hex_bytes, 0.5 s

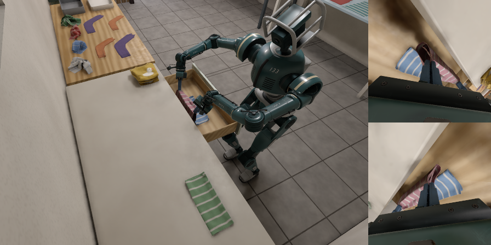R -20 1036 1173, -4 89 -46, 10 46 88, 2. L 86 1034 955, -40 88 25, -75 -47 47, 3. Base. Camera 1879, 1 77 64, 100 -1 0

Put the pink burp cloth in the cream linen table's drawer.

78685880E800800800FC67857A780080180C7E6F98800800800
